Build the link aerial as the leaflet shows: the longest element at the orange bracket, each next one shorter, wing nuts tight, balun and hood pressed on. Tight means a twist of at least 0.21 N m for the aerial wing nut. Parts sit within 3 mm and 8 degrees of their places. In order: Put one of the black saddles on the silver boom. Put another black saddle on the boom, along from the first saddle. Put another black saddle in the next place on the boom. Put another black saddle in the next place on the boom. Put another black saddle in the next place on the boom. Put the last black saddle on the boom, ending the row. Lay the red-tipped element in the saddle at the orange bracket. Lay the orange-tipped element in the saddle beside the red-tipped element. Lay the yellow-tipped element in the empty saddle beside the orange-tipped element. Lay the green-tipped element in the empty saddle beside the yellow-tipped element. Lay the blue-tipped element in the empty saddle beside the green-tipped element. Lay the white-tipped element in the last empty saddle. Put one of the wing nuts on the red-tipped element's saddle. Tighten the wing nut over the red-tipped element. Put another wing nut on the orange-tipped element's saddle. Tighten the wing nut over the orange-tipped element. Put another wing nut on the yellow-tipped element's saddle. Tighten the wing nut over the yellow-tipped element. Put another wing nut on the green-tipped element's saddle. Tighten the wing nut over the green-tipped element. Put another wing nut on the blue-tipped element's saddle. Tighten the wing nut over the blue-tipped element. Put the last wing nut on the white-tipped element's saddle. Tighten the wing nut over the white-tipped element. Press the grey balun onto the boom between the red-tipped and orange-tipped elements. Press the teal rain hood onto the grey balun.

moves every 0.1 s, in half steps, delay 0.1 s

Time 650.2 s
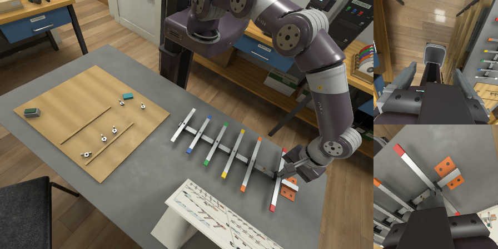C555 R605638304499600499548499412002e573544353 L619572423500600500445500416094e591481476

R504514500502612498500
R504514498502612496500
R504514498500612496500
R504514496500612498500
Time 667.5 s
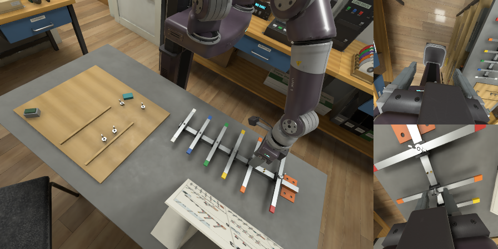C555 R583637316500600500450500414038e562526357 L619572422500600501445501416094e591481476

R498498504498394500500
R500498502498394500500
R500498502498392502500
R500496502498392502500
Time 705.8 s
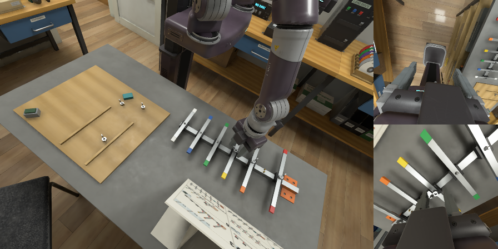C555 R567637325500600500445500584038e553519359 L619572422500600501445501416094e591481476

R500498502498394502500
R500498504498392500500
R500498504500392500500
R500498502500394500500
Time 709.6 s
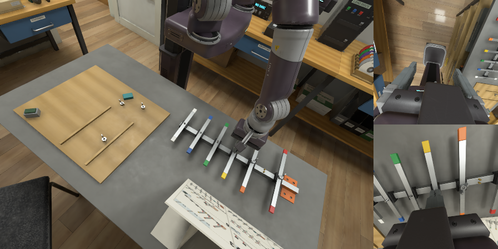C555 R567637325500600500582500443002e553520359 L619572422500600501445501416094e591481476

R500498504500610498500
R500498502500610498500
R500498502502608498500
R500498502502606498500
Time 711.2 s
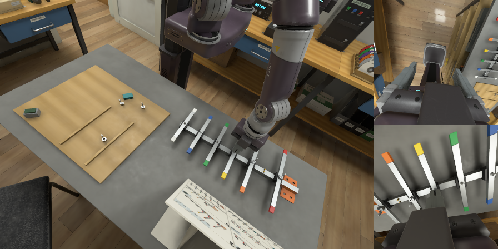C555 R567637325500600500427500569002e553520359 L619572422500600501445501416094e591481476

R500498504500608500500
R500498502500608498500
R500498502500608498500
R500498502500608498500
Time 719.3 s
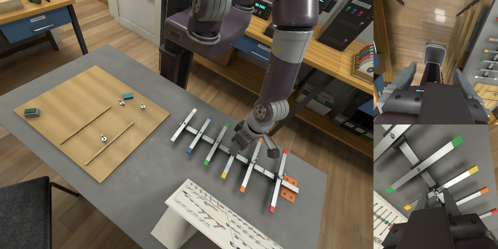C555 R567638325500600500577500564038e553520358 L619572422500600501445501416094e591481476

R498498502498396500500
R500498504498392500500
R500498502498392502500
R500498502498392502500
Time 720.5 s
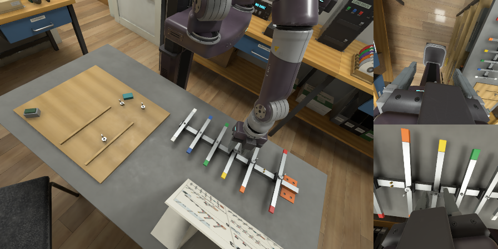C555 R567638325500600500400501509038e553520358 L619572422500600501445501416094e591481476

R498498502498392500500
R500498504498392500500
R500498504500392500500
R500498502500394502500
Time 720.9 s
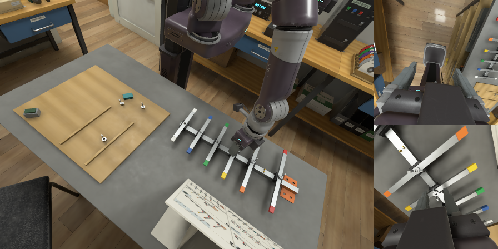C555 R567638325500600500425500433038e553520358 L619572422500600501445501416094e591481476

R500498502498394502500
R500498502498392500500
R500496504500392500500
R498496504500392500500
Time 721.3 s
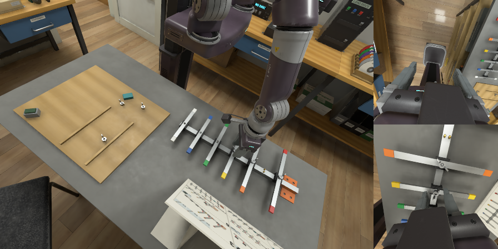C555 R567638325500600500497500400038e553520358 L619572422500600501445501416094e591481476

R498498502498392500500
R500498502498394500500
R500498502498394500500
R500498502498394500500
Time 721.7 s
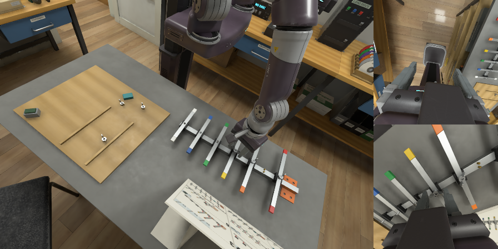C555 R567638325500600500571500430038e553520358 L619572422500600501445501416094e591481476

R500498502498392500500
R500496504498400502500
R500496504500438500500
R500498502500480500500
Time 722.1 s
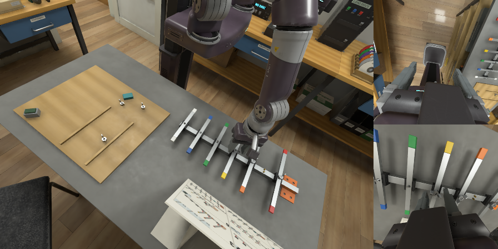C555 R567638325500600500600500502038e553520359 L619572422500600501445501416094e591481476

hold
R498498502500500500462
hold
hold
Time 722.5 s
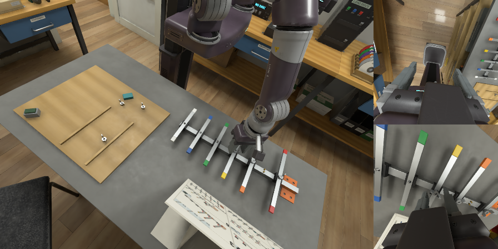C555 R567638325500600500599500511027e553520359 L619572422500600501445501416094e591481476

hold
hold
hold
R500498504500546500500
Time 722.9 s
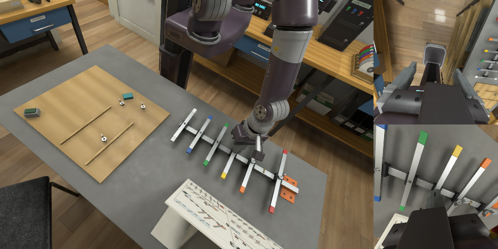C555 R567638325500600500599500511002e553520358 L619572422500600501445501416094e591481476

R500498504500590500500
R500498504500606500500
R500498504500608500500
R500498504500608498500
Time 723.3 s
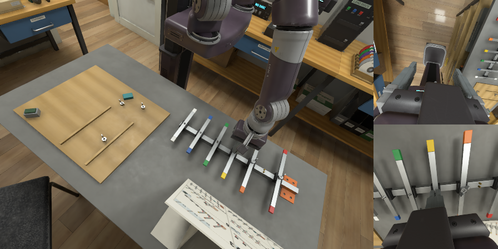C555 R567638325500600500586500449002e553520359 L619572422500600501445501416094e591481476

R500498504500608498500
R500498504502608498500
R500498504502608498500
R500498504502608498500
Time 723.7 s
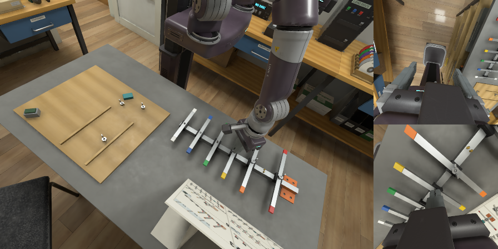C555 R567638325500600500522500402002e553520359 L619572422500600501445501416094e591481476

R500498504502608498500
R500498502500608498500
R500498502500608498500
R500498502500606498500
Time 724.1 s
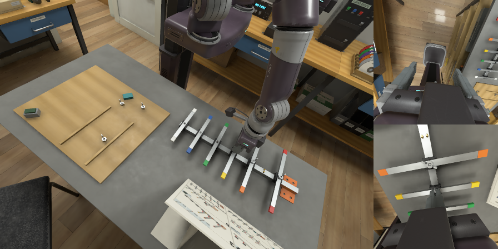C555 R567638325499600500444500417002e554520358 L619572422500600501445501416094e591481476

R500498502500608498500
R500498502500608498500
R500498502500608498500
R500498502500608500500
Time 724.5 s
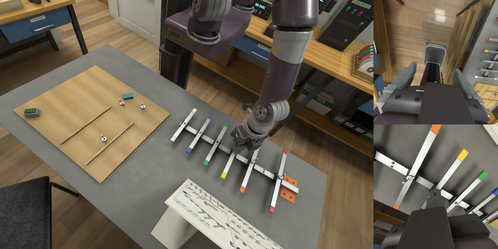C555 R567638325500600500401500484002e553520358 L619572422500600501445501416094e591481476

R500498504500608500500
R500498504500606498500
R500498504500608498500
R500498504500608500500
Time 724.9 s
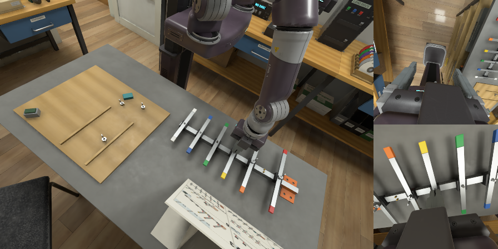C555 R567638325500600500421500561002e553520358 L619572422500600501445501416094e591481476

R500498502500608500500
R500498502500606498500
R500498502500606498500
R500498502500608498500
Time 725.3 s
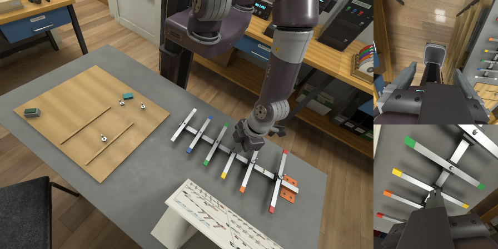C555 R567638325500600500490500600002e554520358 L619572422500600501445501416094e591481476

R500498502500608498500
R500498502500608498500
R500498502500600498536
R500498502500564498500
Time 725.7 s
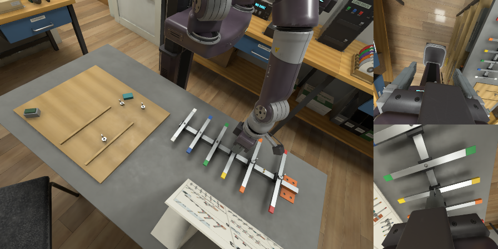C555 R567638325500600500566500575002e554520358 L619572422500600501445501416094e591481476

hold
R500498504498502500500
R500498504498492500500
R500498502500454500500
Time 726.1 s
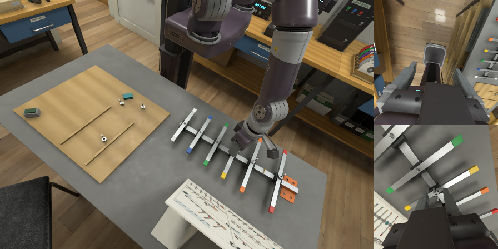C555 R567638325500600500578500562038e553520358 L619572422500600501445501416094e591481476

R500498502500414502500
R500498502498396500500
R500496502498392500500
R500496502498392500500
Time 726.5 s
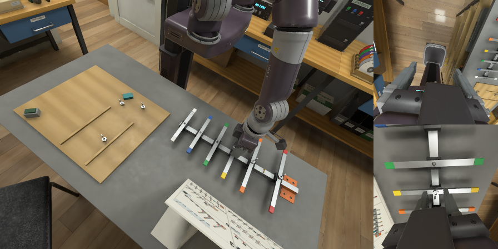C555 R567638325500600500526500597038e554520358 L619572422500600501445501416094e591481476

R500498504500392500500
R500498504500394500500
R500498502500392500500
R500498502498392500500
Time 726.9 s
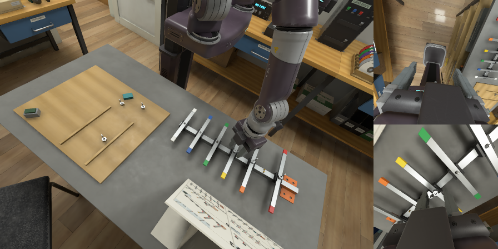C555 R567638325500600500447500585038e553520358 L619572422500600501445501416094e591481476

R500498502498392500500
R500496502498392502500
R498496502500392502500
R498498504500394500500
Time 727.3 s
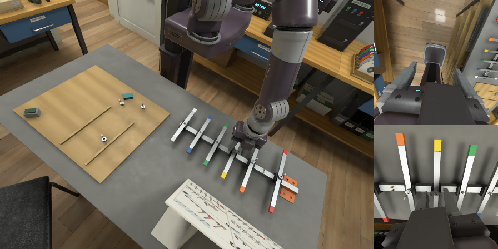C555 R567638325500600500402500519038e553520358 L619572422500600501445501416094e591481476

R500498502500394500500
R500498502498392500500
R500498502498394500500
R500498504498394502500
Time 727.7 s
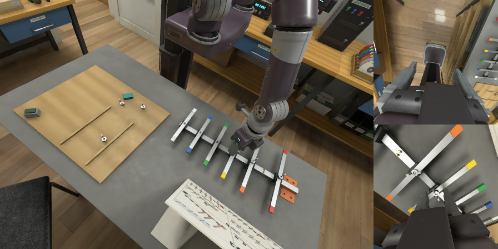C555 R567638325500600500414500450038e553520358 L619572422500600501445501416094e591481476

R500498504498392502500
R500498502500392500500
R498498502500394500500
R498498502498392502500
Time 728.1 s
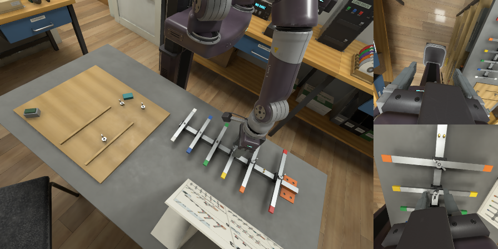C555 R567638325500600500487500401038e553520358 L619572422500600501445501416094e591481476

R500496504498394502500
R500496504500394500500
R500498502500392500500
R500498502498394500500
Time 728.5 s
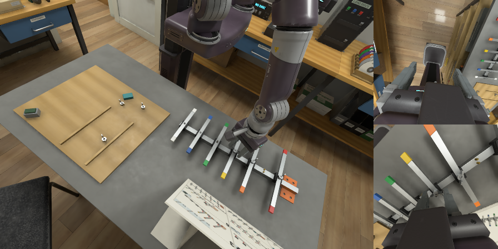C555 R567638325500600500564500423038e553520358 L619572422500600501445501416094e591481476

R500498502498394500500
R500498502498392500500
R500498502498400500500
R498498504500438500500
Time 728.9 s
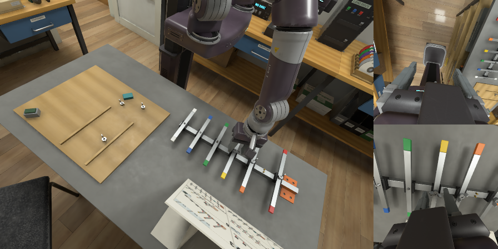C555 R567638325500600500600500493038e553520358 L619572422500600501445501416094e591481476

hold
R500498502
R500498502498502500462
hold
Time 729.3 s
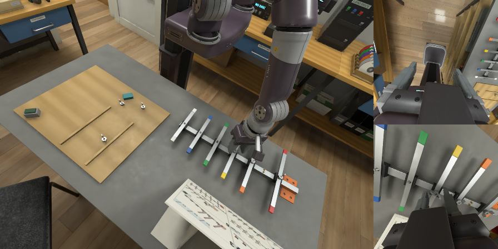C555 R567638325500600500599500511037e553520358 L619572422500600501445501416094e591481476

R500496502500500500500
hold
hold
hold
R500500502500524500500
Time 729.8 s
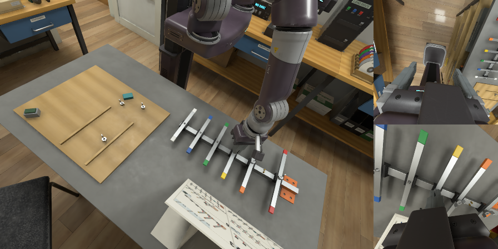C555 R567638325500600500599500511002e553520358 L619572422500600501445501416094e591481476

R500506502500570500500
R500510502502600498500
R500514502502610498500
R500514502502612498500
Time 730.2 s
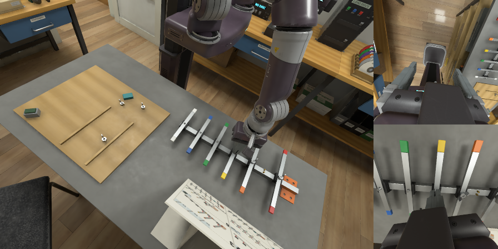C555 R567638325500600499595500468002e554521358 L619572422500600500445500416094e591481476

R500514502502610498500
R498514504502612498500
R498514504504612498500
R498514504504612498500
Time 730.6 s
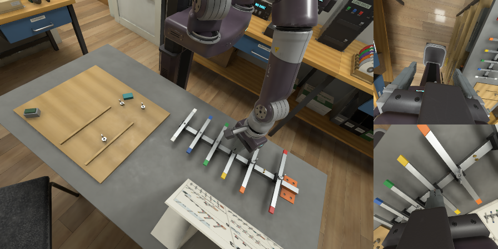C555 R567638325500600499540499408002e554521358 L619572422500600500445500416094e591481476

R498514504502612498500
R498514506500612498500
R498514506500612496500
R498512506502610496500
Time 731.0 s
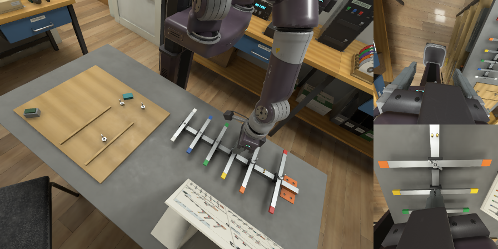C555 R567638325499600499457499410002e554521358 L619572422500600500445500416094e591481476

R498514506502612498500
R498514506502612498500
R499514508502612498500
R499514508502612498500
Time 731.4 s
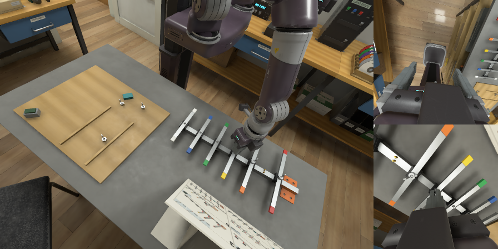C555 R567638325500600499404500470002e554521358 L619572422500600500445501416094e591481476

R499514508502612498500
R499514508502598500500
R501512508502574500500
R501512506502556498500
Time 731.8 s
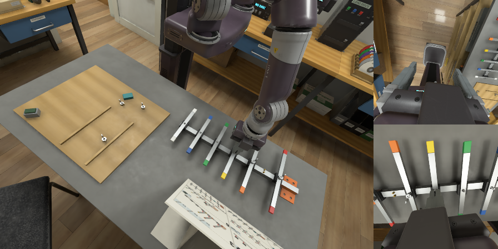C555 R567638325500600499412500548002e554521358 L619572422500600500445501416094e591481476

R501514506502550498500
R501514506502552498500
R501514506502552498500
R501514506502540498500
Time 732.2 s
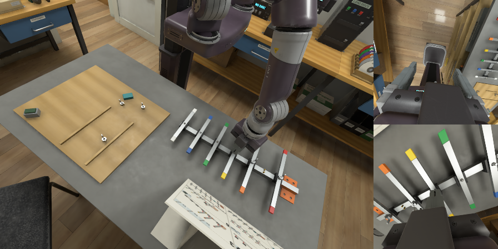C555 R567638325499600499437501578002e554521358 L619572422500600500445501416094e591481476

R501514506502522498500
hold
hold
R501506506502502498500
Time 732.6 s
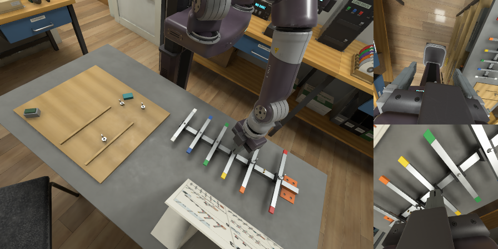C555 R567638325499600499452501588002e554521358 L619572422500600500445501416094e591481476

R501500506502500498527
hold
hold
hold
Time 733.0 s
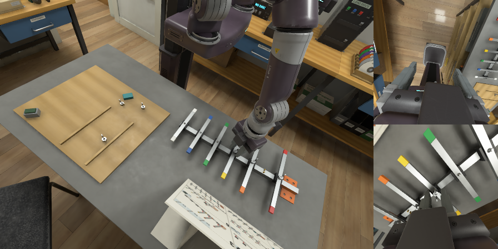C555 R567639325499600500451500587029e554520358 L619572422500600501445501416094e591481476

R498494504500502498494
R496480506500500500500
R489468509500496500500
R462472521500486500500
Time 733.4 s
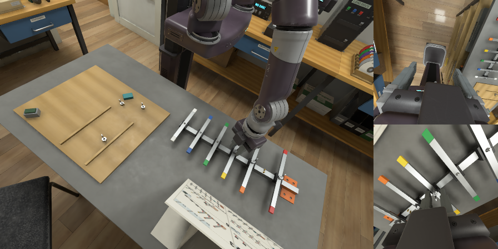C555 R566637325500600500452500588023e553519359 L619572422500600501445501416094e591481476

R433484537500476500500
R422494542500470500500
R424498540500464502500
R427500538500462502500
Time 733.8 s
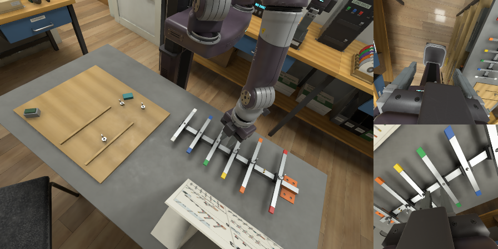C555 R555633332501600499439501579023e546513362 L619572422500600501445501416094e591481476

R427500538500462502500
R427500538500464502500
R426498540502464502500
R427498538500462502500
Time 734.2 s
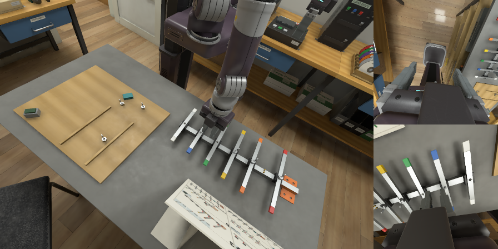C555 R539633339501600499419501558023e536510364 L619572422500600501445501416094e591481476

R426500540500462502500
R427500538500462502500
R427500538500462502500
R426500540502464504500
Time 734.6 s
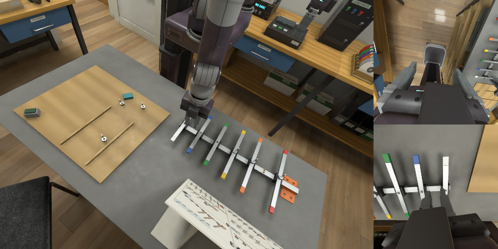C555 R526633346501600499407501537023e525508367 L619572422500600501445501416094e591481476

R426500540502464504500
R426498540500462502500
R427498538500462502500
R426500540500462502500
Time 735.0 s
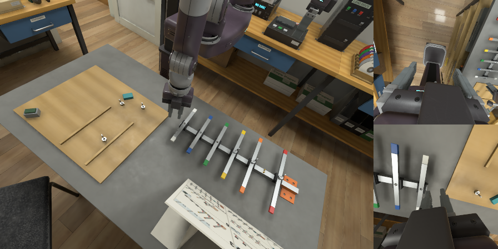C555 R508633355501600500400501505023e513508371 L619572422500600501445501416094e591481476

R426500540502462502500
R427500538502464502500
R428502540500464502500
R429508538500466502500
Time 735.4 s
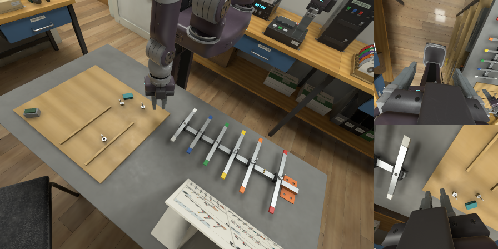C555 R493633363501600500403501477023e502508377 L619572422500600501445501416094e591481476

R433516537502470504500
R452526528502480502500
R473530516500490502500
R487520507
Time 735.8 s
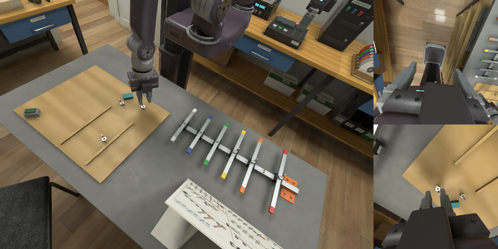C555 R479637370501600500410501457023e491511382 L619572422500600500445501416094e591481476

R498508504
hold
hold
hold
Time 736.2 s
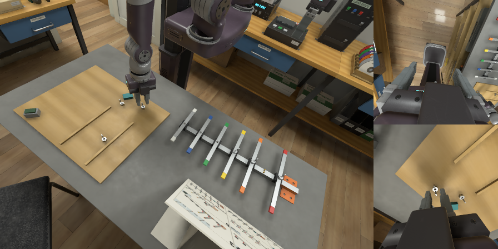C555 R478640371500600500410500456023e489514381 L619572422500600501445501416094e591481476

R500500502
hold
R502498498
R504498496
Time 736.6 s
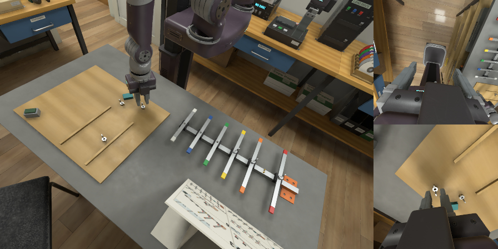C555 R478640371500600500410500456023e489514381 L619572422500600501445501416094e591481476

R504506498
R502514500
R502518500
R500518500
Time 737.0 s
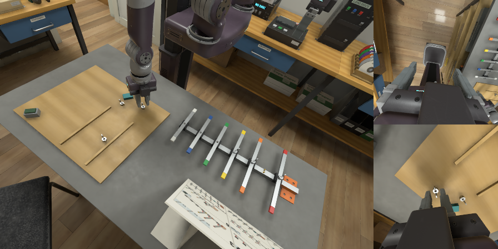C555 R478642370500600500410500456023e489516380 L619572422500600501445501416094e591481476

R500512502
R502506502
hold
hold
